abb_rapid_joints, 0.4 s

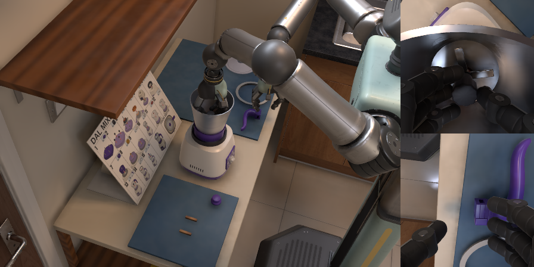R joints 105 48 -124 128 -67 -6 154, 397 -236 92, 0 -1 -100, 98 20 0, 41, tips 0 -30 145, 23 29 147, 0 29 147, -23 29 146. L joints 129 6 -131 94 -51 36 32, 547 38 250, 0 0 -100, 82 58 0, 21, tips 0 18 144, 23 -12 145, 0 -21 147, -23 -13 145. Torso joints 814. Base. Camera 289 1053 1291, 18 -65 -74, -95 -32 5
T_ROB_R: MoveAbsJ [105.5,48.3,-123.7,128.3,-66.8,-5.6,154.5], vmax, fine, tool0;
T_ROB_R: g_MoveTo 41.5;
T_ROB_R: Set_thumb [0.0,-30.4,144.9];
T_ROB_R: Set_index [23.0,29.0,146.6];
T_ROB_R: Set_middle [0.0,28.8,146.8];
T_ROB_R: Set_ring [-23.0,28.8,146.4];
T_ROB_L: MoveAbsJ [128.9,6.0,-131.2,94.3,-50.6,35.6,32.0], vmax, fine, tool0;
T_ROB_L: g_MoveTo 21.5;
T_ROB_L: Set_thumb [0.0,17.8,144.3];
T_ROB_L: Set_index [23.0,-12.3,144.8];
T_ROB_L: Set_middle [0.0,-21.4,146.9];
T_ROB_L: Set_ring [-23.0,-13.2,144.8];
Set_torso [814.2];
Set_base [0.0,0.0,0.0];

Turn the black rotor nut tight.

T_ROB_R: MoveAbsJ [105.4,48.2,-123.7,128.2,-66.7,-5.6,154.5], vmax, fine, tool0;
T_ROB_R: g_MoveTo 41.6;
T_ROB_R: Set_thumb [0.0,-31.0,144.9];
T_ROB_R: Set_index [23.0,29.1,146.5];
T_ROB_R: Set_middle [0.0,28.9,146.8];
T_ROB_R: Set_ring [-23.0,28.9,146.3];
T_ROB_L: MoveAbsJ [129.7,4.9,-132.9,94.3,-48.3,36.4,-20.8], vmax, fine, tool0;
T_ROB_L: g_MoveTo 6.7;
T_ROB_L: Set_thumb [0.0,10.5,141.9];
T_ROB_L: Set_index [23.0,-12.0,144.9];
T_ROB_L: Set_middle [0.0,-11.4,143.8];
T_ROB_L: Set_ring [-23.0,-13.7,144.7];
Set_base [-0.1,-0.1,0.0];
